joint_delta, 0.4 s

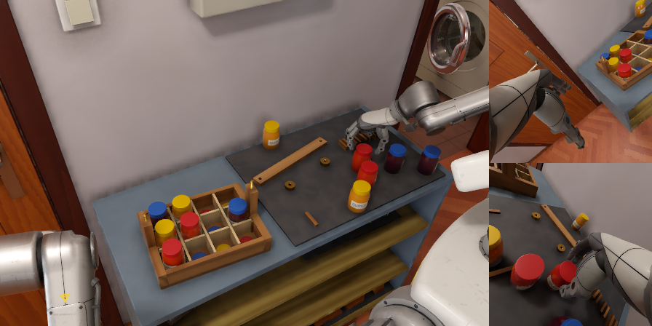R joints 95 101 -120 132 56 -26 44, 528 -383 96, 0 0 -100, 91 42 0, 59, tips 12 13 134, 25 88 135, 7 88 135, -11 43 72. L joints 20 79 14 111 88 -87 7, 548 516 265, 0 0 -100, -94 34 0, 104, tips 9 10 133, 25 -112 135, 7 -113 135, -11 -113 131. Torso joints 635. Base. Camera 18 555 944, 55 -49 -68, -65 -76 2

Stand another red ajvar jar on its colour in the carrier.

R494498500498490504506501t500500500i500499500r500500500 B500500500
